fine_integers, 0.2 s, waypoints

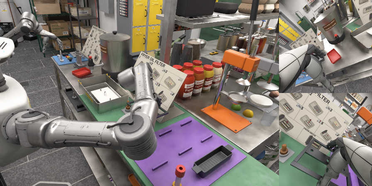R 585 -300 118, 4 1 -100, 98 -18 4, 104, tips 8 -16 129, 25 120 130, 7 120 132, -11 120 127. L 464 489 233, 0 0 -100, -100 0 0, 104, tips 9 10 133, 25 -112 135, 7 -113 135, -11 -113 131. Base. Camera -10 -840 676, 61 60 -51, 72 -69 4
58496,-30027,11756,23978,20033,650,10370,810,-1635,12900,2508,12028,13041,703,11974,13157,-1145,11999,12740,46412,48919,23277,22209,-22199,-38,10370,877,990,13309,2490,-11247,13485,652,-11256,13531,-1136,-11324,13129,0,0,0

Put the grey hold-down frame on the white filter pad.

58376,-24508,11718,24084,20134,805,10370,710,365,13300,2485,10731,13423,685,11175,13292,-1147,11672,12796,46408,48981,23256,22198,-22191,-1,10370,877,990,13309,2490,-11247,13484,652,-11256,13531,-1136,-11324,13129,0,0,2
